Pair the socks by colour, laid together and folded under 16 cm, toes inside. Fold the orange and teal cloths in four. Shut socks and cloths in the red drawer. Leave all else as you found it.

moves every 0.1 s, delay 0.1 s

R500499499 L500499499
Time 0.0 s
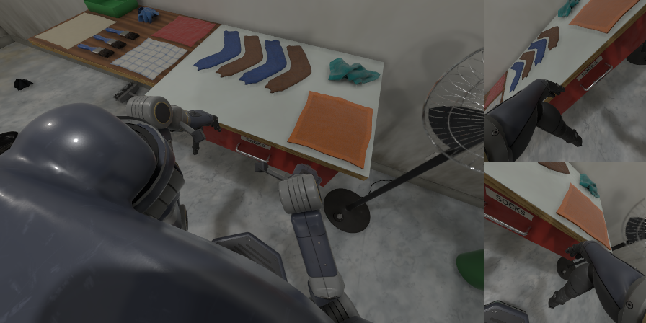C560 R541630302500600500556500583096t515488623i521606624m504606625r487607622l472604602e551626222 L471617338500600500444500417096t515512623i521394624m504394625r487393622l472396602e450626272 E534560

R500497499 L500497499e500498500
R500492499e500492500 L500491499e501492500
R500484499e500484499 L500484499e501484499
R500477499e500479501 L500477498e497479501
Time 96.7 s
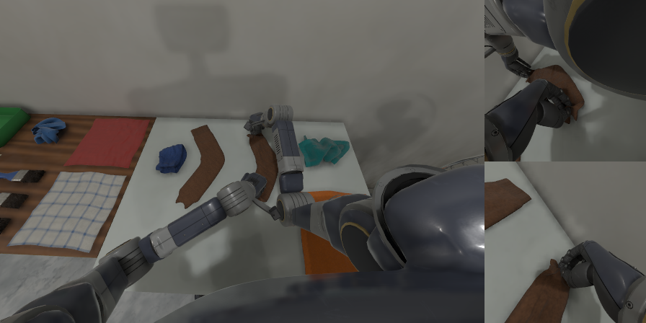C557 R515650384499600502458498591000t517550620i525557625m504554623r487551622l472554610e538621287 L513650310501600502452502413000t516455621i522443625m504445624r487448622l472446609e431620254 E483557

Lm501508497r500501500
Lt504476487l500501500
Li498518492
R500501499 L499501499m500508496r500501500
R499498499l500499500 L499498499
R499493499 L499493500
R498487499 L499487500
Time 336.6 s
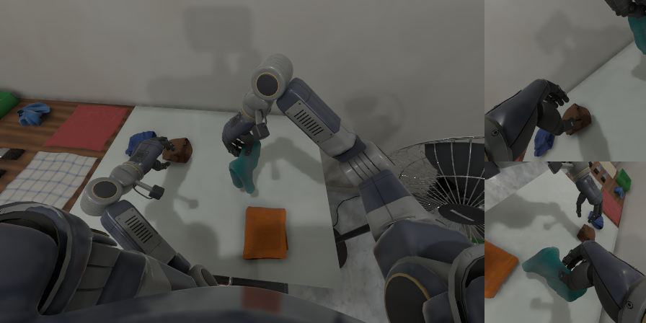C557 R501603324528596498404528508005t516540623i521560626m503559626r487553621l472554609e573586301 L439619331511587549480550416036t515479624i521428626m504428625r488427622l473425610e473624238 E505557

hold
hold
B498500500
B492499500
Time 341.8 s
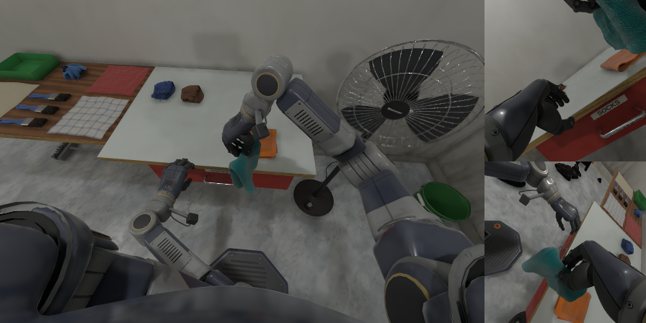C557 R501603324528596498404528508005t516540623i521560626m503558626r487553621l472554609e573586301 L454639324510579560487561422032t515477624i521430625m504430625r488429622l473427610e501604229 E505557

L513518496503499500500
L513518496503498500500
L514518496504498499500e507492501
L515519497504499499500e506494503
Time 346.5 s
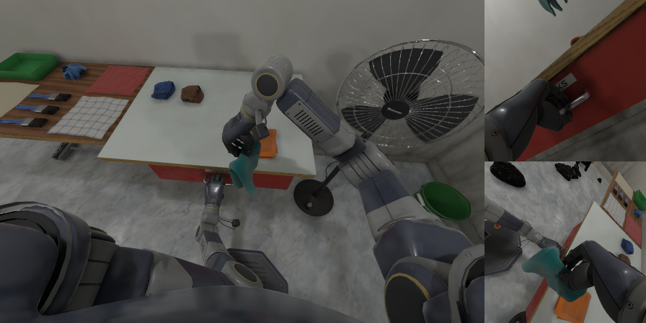C557 R501603324528596498404528508005t516540623i521560626m503558626r487553621l472554609e573586301 L477681337506567574494574433010t516464623i521440625m504438625r488439622l472437610e496611239 E505557

Lt500498500i500501500m500501500
Lt501491497i500504499m500502499r500504500l500504500
Lt500500501i500502501m500503500r500503500l500503500
Lt500499500i500499500m500501500r500505500l500504500
Lt500492497i500502499m500502499
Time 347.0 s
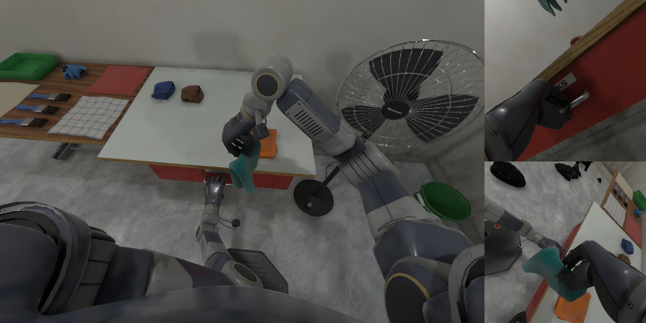C557 R501603324528596498404528508005t516540623i521560626m503559626r487553621l472554609e573586301 L477681337506567574494574433004t516461623i521443624m504441625r488442622l472440610e496611239 E505557

Lt501485494i500506497m500503498
Lt502483493i500507497m500504498
Lt504474487i499511496m500506498l501502499
Lt503475487i499509496m500504498
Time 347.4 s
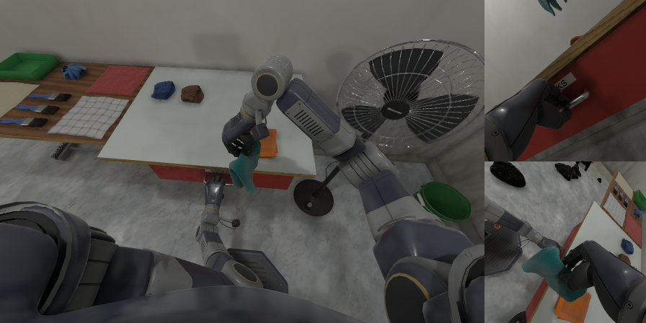C557 R501603324528596498404528508005t516540623i521560626m503558626r487553621l472554609e573586301 L477682337506567574494574433000t516459622i521446623m504445623r488445622l472441610e496611239 E505557

Lt503475487i499510496m500504499r500501500l501504499
Li500510496r500502500
Lt503475487
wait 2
L500497498
L500497497
L499497495r500503498
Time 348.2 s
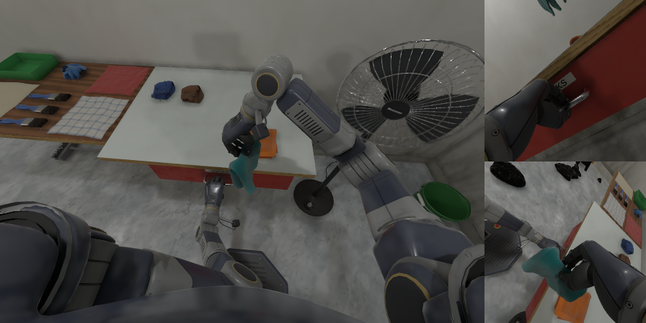C557 R501603324528596498404528508005t516540623i521560626m503558626r487553621l472554609e573586300 L477682336506567574494574434000t516458622i521447623m504448623r488446622l472442610e496611239 E505557

L499497493
L499497491r501504498
L499497488i499511495r501505498
L499497487
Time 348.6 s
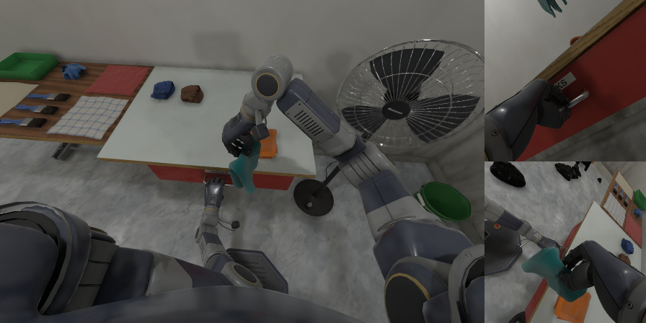C557 R501604323528596498404528508005t516540623i521560626m503558626r487553621l472554609e573586300 L476682335506567574494575434000t516458622i521447623m504448623r488446622l472441610e496611238 E505557

L499497486
L499497484
L498497483
L498497483
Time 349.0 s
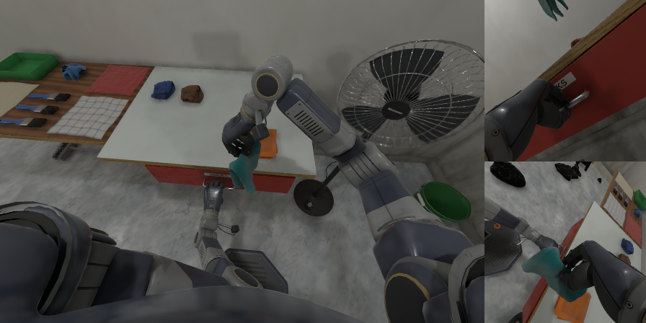C557 R501604323528596498404528508005t516540623i521560626m503558626r487553621l472554609e573586300 L476682330506567574494575434000t516458622i522447623m504448623r487446622l472441610e497610236 E505557

L499497483
L499497486
L499497489
Li498511495m501503498r501504498l500504499
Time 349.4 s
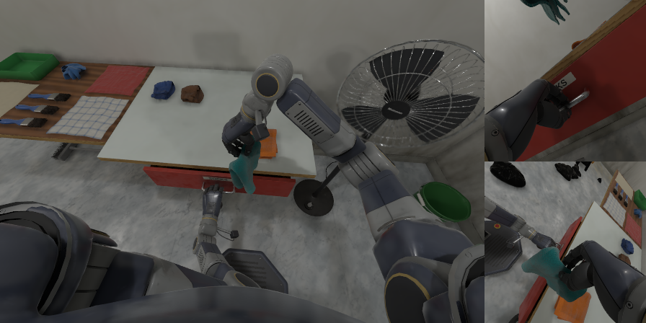C557 R501604323528596498404528508005t516540623i521560626m503558626r487553621l472554609e573586300 L476682326506567574494575434000t516458622i522447623m504448623r488446622l472441610e498609234 E505557

hold
hold
Lt503475488r500504498l501505499
hold
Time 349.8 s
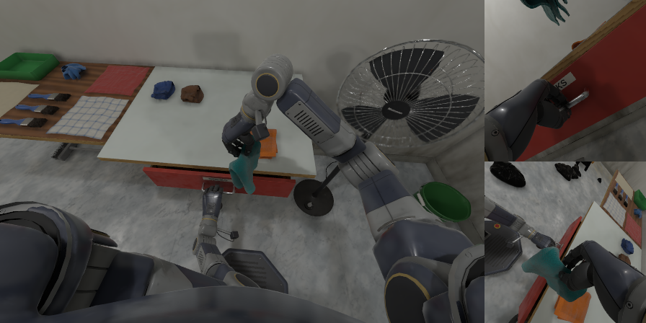C557 R501604323528596498404528508005t516540623i521560626m503558626r487553621l472554609e573586300 L476682326506567574493575434000t516458622i520447623m505448623r488446622l472442610e498609234 E505557

hold
L499497492
L499498489
L499498485
L498498482
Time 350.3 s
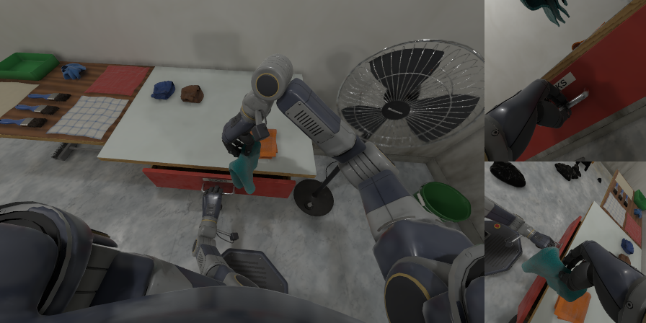C557 R501604323528596498404528508005t516540623i521560626m503558626r487553621l472554609e573586300 L476682324506567574493575434000t515458622i520447623m505448623r487446622l472441610e498609233 E505557

L498499481
L498499480
L498499480t503474487i500513494m500505498l501506498
L498499479
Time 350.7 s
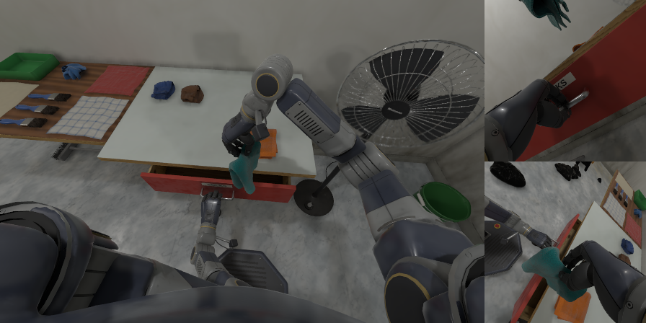C557 R501604323528596498404528508005t516540623i521560626m503558626r487553621l472554609e573586300 L475682318506566574493575434000t515457622i520446623m505447623r487446622l472441610e498608231 E505557

L498499477
L498499476
L498499474
L498499473
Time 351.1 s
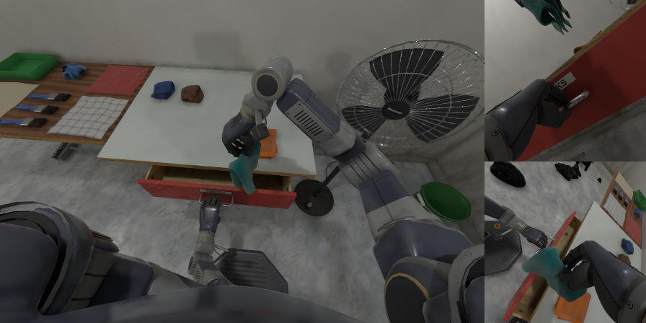C557 R501604323528596498404528508005t516540623i521560626m503558626r487553621l472554609e573586300 L474682311506566574493575434000t516457622i522447624m505448623r487446622l472442610e499606228 E505557

L498499472
L498499472
L498499473
L498499473
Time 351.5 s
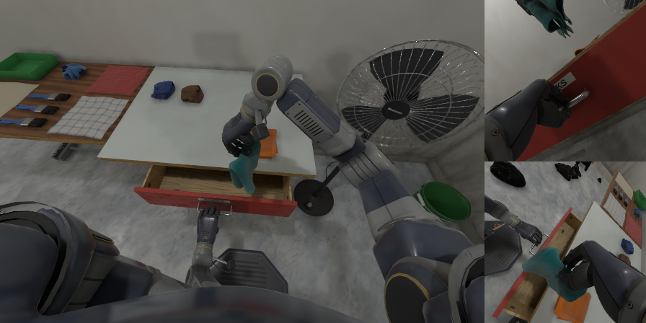C557 R501604323528596498404528508005t516540623i521560626m503558626r487553621l472554609e573586300 L473682301506566574493575434000t515457622i522447624m505448623r487446622l472442610e499605225 E505557

L498499473m500505497l502506498
L498499474
L499499476
L499499478
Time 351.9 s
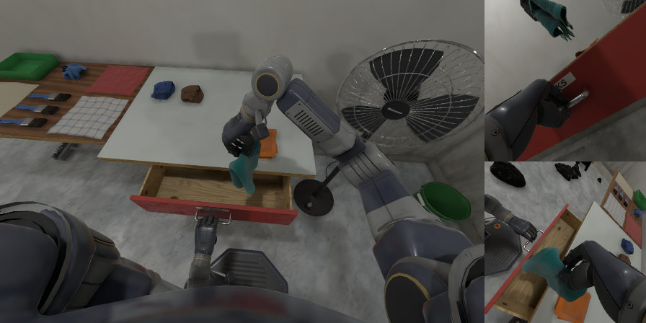C557 R501604323528596498404528508005t516540623i521560626m503558626r487553621l472554609e573586300 L473682293506566575493575434000t516457622i522447623m504448623r487446622l472442610e499604222 E505557

L499499481
L499499483i498514494l502505499
L500499486
L500499489
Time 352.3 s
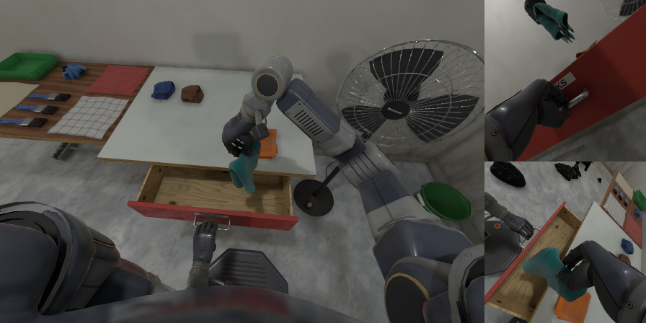C557 R501604323528596498404528508005t516540623i521560626m503558626r487553621l472554609e573586300 L472682287506566574493575434000t515457622i520447624m504448623r487446622l472441610e499603220 E505557

hold
hold
hold
R500500497 L500499491
R500501496500500499500 L499499488
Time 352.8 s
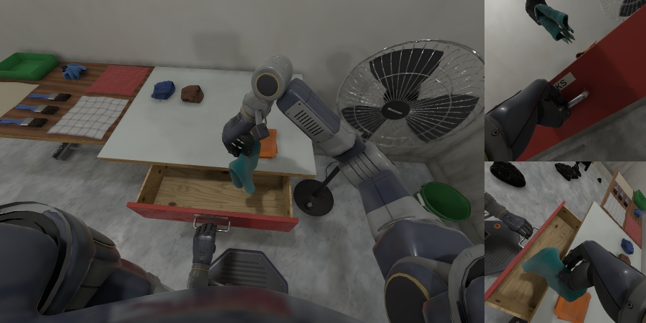C557 R501604323528596498404528508005t516540623i521560626m503558626r487553621l472554609e573586300 L472682287506566575493575434000t515457622i519446624m504448623r487446622l472441610e499603220 E505557

R500502494500500498500 L499499484e503497500
R500504493500500498500 L499499480e505498504
R500505492500500497500 L498499478e503498502
R500506491500500497500 L498499477
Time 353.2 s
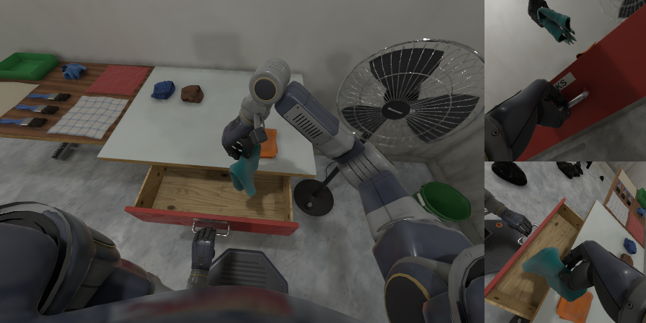C557 R502605322530595497405530508005t516540623i521560626m503558626r487553621l472554609e573586300 L472681282506566575493575434000t515457622i519446624m504448623r487446622l472441610e500603220 E505557

R500506490500500497500 L499499477
R500506490500500497500e503496501 L499499478
R500505491500500497500e504492503 L499499482
R500504493500500497500e503493502 L499499487e503499503
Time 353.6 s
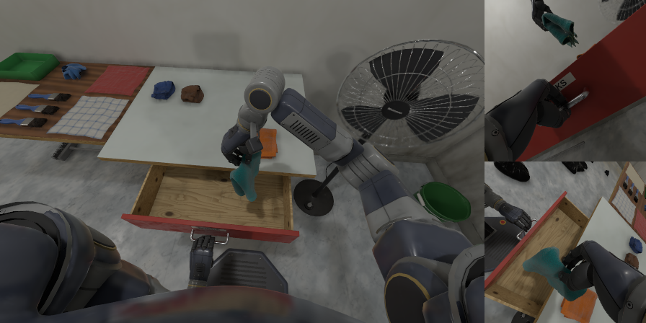C557 R502608318535594497407535508005t516539623i521560626m503558626r487553621l472554609e573587300 L471682275506566575493575434000t515457622i519447624m504448623r487446622l472441610e499603219 E505557

R500503495e501497501 L500499492e504499505
R500502496499500499500e500499500 L500499496e503498503
hold
hold
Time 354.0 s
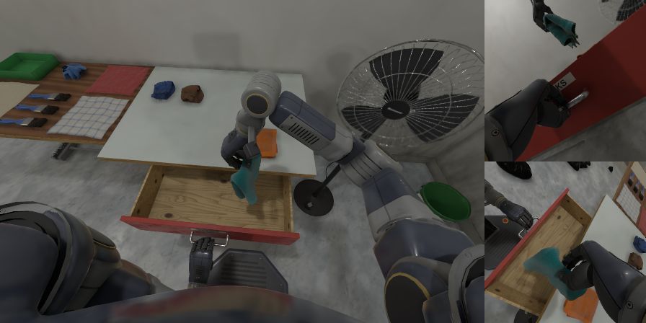C557 R502610317537593497408537508005t516539623i520560626m503558625r487553621l472554609e574585301 L471682274506567574493575434000t515457622i519447624m504448623r487446622l472441610e499603220 E505557

hold
hold
Lr501503499l501505498
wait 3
R500500498 L500498498t503479491i501512495m500504498l501504499
R500502498 L500498499t501492497i501504498m500501499r500501500l500501500
R500504497501500499500 Lt500500499i500499500m500499500r500499500l500499500
